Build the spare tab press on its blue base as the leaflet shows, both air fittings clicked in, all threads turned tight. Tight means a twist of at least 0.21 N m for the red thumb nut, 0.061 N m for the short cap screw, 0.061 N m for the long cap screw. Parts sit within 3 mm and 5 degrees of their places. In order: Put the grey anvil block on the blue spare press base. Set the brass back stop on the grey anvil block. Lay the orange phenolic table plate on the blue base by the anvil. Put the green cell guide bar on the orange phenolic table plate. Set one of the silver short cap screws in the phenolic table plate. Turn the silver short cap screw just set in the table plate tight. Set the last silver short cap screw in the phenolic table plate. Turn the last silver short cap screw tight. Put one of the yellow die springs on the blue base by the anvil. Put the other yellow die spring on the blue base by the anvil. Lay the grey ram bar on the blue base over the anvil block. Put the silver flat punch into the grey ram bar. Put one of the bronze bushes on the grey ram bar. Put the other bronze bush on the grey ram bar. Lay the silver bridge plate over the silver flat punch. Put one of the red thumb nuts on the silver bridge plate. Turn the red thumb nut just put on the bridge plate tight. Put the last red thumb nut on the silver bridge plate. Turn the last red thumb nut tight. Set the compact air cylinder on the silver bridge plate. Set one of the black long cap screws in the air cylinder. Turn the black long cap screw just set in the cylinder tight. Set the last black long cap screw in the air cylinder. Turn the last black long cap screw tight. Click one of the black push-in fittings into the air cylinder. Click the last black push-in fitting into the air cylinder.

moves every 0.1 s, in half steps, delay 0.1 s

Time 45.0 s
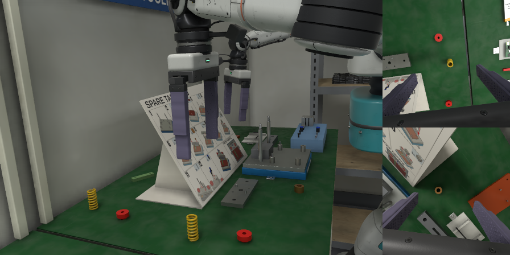C512 R536561560489599503474495596118e615479576 L501543405500600501459500409128e538491341

R466554603497554510500
R466554605497552510500
R466554603499552510500
R466552599499550510500
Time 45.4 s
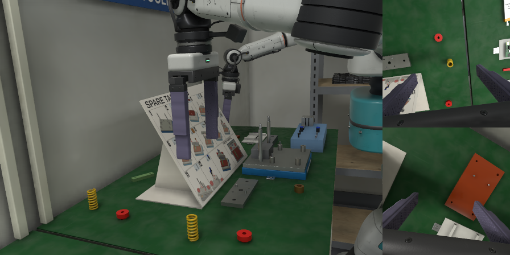C512 R529573583485599505515497599118e612486576 L501543405500600501459500409128e538491341

R469548590499546508500
R476536569499534506500
R483522544501522506500
R490510519502512504500
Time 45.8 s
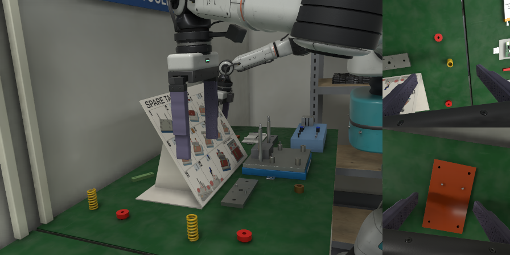C512 R523582601483598508544500590118e605495573 L501543405500600501459500409128e538491341

hold
hold
R498500500
hold
hold
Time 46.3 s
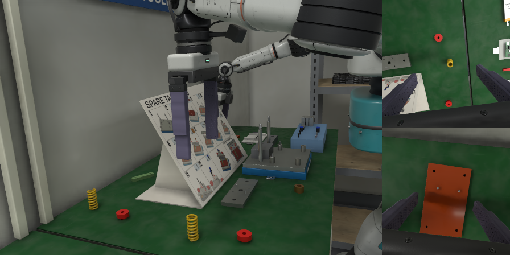C512 R523583602482598510547500588118e603496572 L501543405500600501459500409128e538491341

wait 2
R498508498
R498516498
R498524500498498500500
R498526500
